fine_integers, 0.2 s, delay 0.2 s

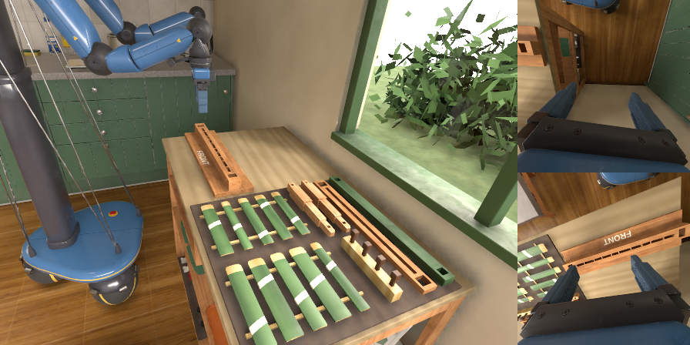R 552 -320 255, 0 0 -100, 0 100 0, 94. L 591 241 257, 0 0 -100, 0 100 0, 94. Base. Camera 471 -1308 589, 25 82 -52, 97 -25 7
55186,-31960,25541,-1,-31414,14,9400,59077,24065,25735,1,-31415,14,9400,0,0,0

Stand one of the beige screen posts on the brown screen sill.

55240,-32012,25483,-1,-31414,1,9400,59123,24013,25724,1,-31414,-1,9400,-2138,-9085,1457
